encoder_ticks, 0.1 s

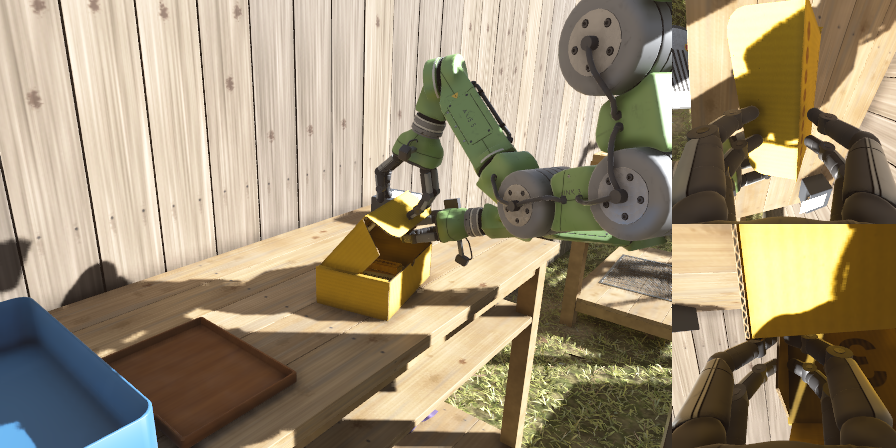R joints -32 -34 13 117 112 45 141, 483 -103 109, 97 -2 -26, 3 100 6, 7, tips 18 -14 146, 18 8 146, -18 11 146, -18 -11 147. L joints -36 -22 81 68 46 -146 -90, 456 -12 195, 32 1 -95, 95 2 32, 54, tips 18 33 147, 18 -36 147, -18 -33 147, -18 33 146. Torso joints 703. Base. Camera 30 887 480, 51 -80 -32, -84 -54 0
1686,1665,2194,3375,3317,2559,3658,7,18,-14,146,18,8,146,-18,11,146,-18,-11,147,1643,1794,2972,2825,2575,388,1019,54,18,33,147,18,-36,147,-18,-33,147,-18,33,146,703,0,0,2048

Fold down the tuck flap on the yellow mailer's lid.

1686,1665,2195,3374,3318,2558,3657,43,18,-37,145,18,29,147,-18,30,146,-18,-30,147,1644,1795,2967,2829,2571,393,1015,52,18,34,147,18,-34,147,-18,-34,146,-18,34,147,703,0,0,2048
